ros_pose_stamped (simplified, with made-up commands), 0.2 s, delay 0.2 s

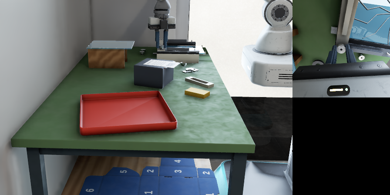R 527 -46 77, 0 0 -100, -95 -32 0, 22. Base. Camera 428 1509 402, 10 -93 -34, -99 -11 0
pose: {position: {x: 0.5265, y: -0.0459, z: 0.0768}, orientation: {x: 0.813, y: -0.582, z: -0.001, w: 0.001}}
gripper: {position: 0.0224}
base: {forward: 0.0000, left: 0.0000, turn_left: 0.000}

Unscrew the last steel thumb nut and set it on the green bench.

pose: {position: {x: 0.5265, y: -0.0457, z: 0.0804}, orientation: {x: 0.981, y: -0.194, z: -0.003, w: 0.001}}
gripper: {position: 0.0168}
